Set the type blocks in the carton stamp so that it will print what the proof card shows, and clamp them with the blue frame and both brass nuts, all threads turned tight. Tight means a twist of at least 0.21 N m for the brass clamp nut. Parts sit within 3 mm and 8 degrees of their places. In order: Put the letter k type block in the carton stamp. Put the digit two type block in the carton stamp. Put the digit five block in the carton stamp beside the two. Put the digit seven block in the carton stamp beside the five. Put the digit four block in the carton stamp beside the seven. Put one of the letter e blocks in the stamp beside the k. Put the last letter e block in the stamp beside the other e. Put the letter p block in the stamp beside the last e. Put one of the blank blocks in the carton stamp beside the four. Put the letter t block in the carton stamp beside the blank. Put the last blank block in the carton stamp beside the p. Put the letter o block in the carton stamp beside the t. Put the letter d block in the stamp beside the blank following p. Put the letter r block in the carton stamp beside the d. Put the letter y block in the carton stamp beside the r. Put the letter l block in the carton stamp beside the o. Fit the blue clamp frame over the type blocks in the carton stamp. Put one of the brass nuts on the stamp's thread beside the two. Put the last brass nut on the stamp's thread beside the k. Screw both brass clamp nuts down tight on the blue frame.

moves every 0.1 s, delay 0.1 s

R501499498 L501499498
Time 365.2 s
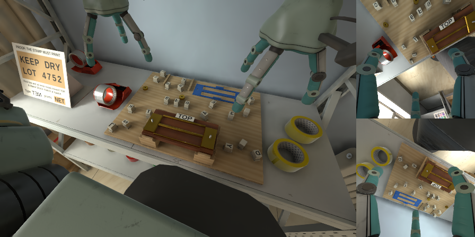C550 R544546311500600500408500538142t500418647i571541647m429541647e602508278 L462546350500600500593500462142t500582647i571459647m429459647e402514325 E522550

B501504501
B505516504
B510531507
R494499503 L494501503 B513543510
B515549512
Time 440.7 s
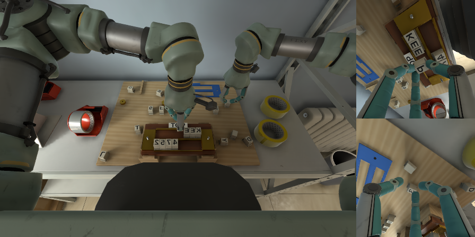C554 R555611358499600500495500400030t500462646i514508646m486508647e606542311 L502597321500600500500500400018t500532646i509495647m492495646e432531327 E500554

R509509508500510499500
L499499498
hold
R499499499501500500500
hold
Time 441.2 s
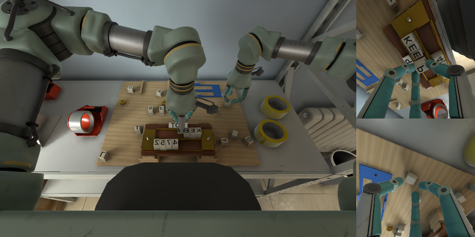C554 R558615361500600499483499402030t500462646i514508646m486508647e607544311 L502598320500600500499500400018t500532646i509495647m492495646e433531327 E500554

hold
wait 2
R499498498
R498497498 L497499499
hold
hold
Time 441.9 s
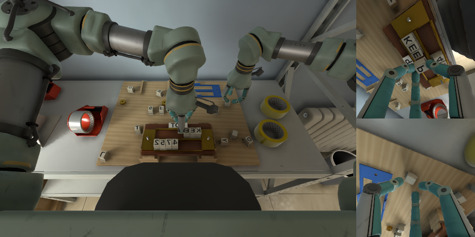C554 R558615361500600500483500402030t500462646i514508646m486508647e607545310 L502598320500600500499500400018t500532646i509495647m492495646e433531327 E500554

R498498499
hold
L499499499
hold
R499503499 L499503498
R499510499 L499509498
R500517499 L500515497
R500520499 L500518498
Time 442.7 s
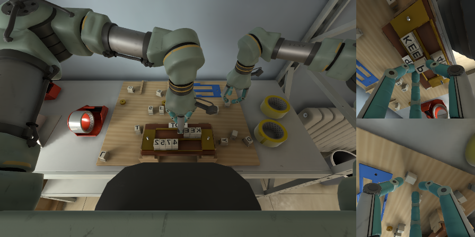C554 R558616361500600500483500402030t500462646i514508646m486508647e607545311 L502599320500600500499500400018t500532646i509495647m492495646e433532327 E500554

R499518498 L500517498
L500513499
L500508499
L500505499
L499503499
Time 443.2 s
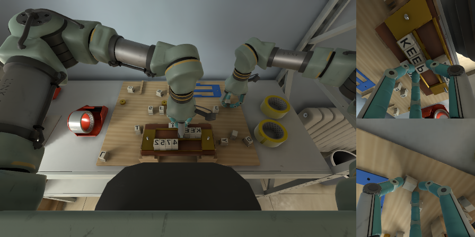C554 R558622361500600500483500402030t500462646i514508646m486508647e606549311 L502606320500600500499500400018t500532646i508495647m492495646e434536328 E500554

hold
L499500499
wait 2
Lt500507500i508495500m492495500
Lt500510500
Lt500512499i508496499m492495499
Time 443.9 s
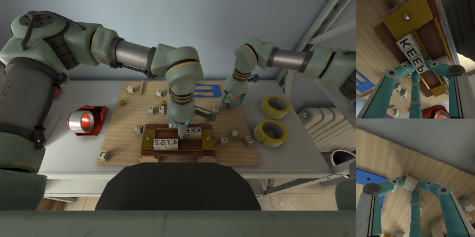C554 R558622361500600500483500401030t500462646i514508646m486508647e606549311 L503607320500600500499500400020t500533646i509495646m491495646e434537328 E500554

Lt500505500i505497500m495497500
Lt500498500i500500501m500500501
Lt500495501i498501501m502502501
Lt500495501m503502501
hold
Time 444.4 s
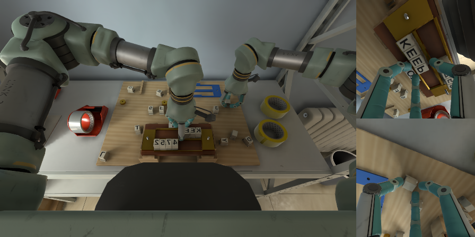C554 R558622361500600500483500401030t500462646i514508646m486508647e606549311 L503607320500600500499500400035t500540646i516491647m484491646e434537328 E500554

Lt500499500
hold
Li499500500
hold
hold
Rt500506500i495497500m505497500
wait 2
Rt500503500i497498500m503498500
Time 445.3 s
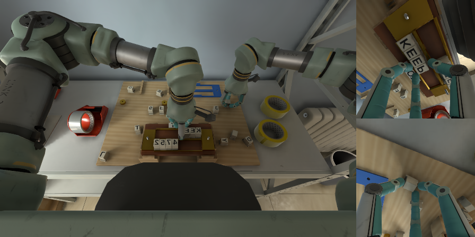C554 R558622361500600500483500401024t500466647i511506647m489506647e606549311 L503607320500600500499500400030t500538647i513492647m486492647e434537328 E500554

Rt500504500i496498500m505498499
Rt500506499i494497499m506497498
Rt500507499i493496498m507496497
Rt500508498i494495497m507495496
Rt500508497i495495496
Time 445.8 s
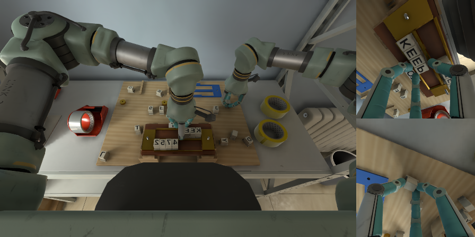C554 R558622361500600500483500401019t500467647i508506648m492506647e606549311 L503607320500600500499500400030t500538647i513492647m486492647e434537328 E500554

Rt500508497i497495496m505494496
hold
hold
hold
R499489499 L499490498
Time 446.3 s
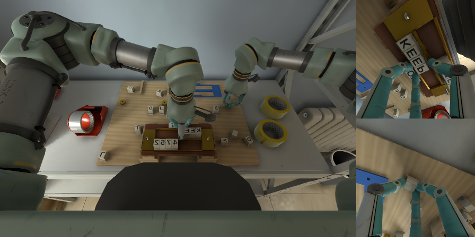C554 R558622361500600500483500401018t500468647i508505646m493505646e606549311 L503607320500600500499500400030t500538647i513492647m486492647e434537328 E500554

R498479497 L498482499500499500500
R490467489500499500500 L491471501
R479462477500498500500 L480469504500498500500
R466464463500497500500 L462477509500496499500
R456468452500497500500 L446492514500495500500
